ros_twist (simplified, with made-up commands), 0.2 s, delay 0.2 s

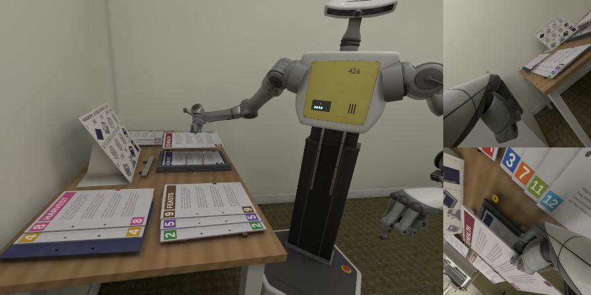R 114 -674 861, 71 70 5, 13 -6 -99, 0, tips 18 48 133, 25 63 134, 9 61 134, -12 46 60. L 515 196 873, 23 -29 -93, -57 73 -37, 0, tips 22 -48 87, 19 -51 134, 6 -47 80, -11 -43 72. Base. Camera 1046 100 1180, -80 -51 -31, -55 83 6

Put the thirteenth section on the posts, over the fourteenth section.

right_twist: {linear: {x: 0.031, y: 0.030, z: 0.000}, angular: {x: -0.19, y: 0.00, z: 0.02}}
right_gripper: {position: 0.000}
right_thumb: {thumb_x: 0.000, thumb_y: 0.000, thumb_z: 0.000}
right_index: {index_x: 0.000, index_y: 0.000, index_z: 0.000}
right_middle: {middle_x: 0.000, middle_y: 0.000, middle_z: 0.000}
right_ring: {ring_x: 0.000, ring_y: 0.000, ring_z: 0.000}
left_twist: {linear: {x: 0.000, y: 0.002, z: -0.001}, angular: {x: 0.00, y: 0.00, z: 0.00}}
left_gripper: {position: 0.000}
left_thumb: {thumb_x: 0.000, thumb_y: 0.000, thumb_z: 0.000}
left_index: {index_x: 0.000, index_y: 0.000, index_z: 0.000}
left_middle: {middle_x: 0.000, middle_y: 0.000, middle_z: 0.000}
left_ring: {ring_x: 0.000, ring_y: 0.000, ring_z: 0.000}
cmd_vel: {linear: {x: 0.000, y: 0.000}, angular: {z: 0.00}}
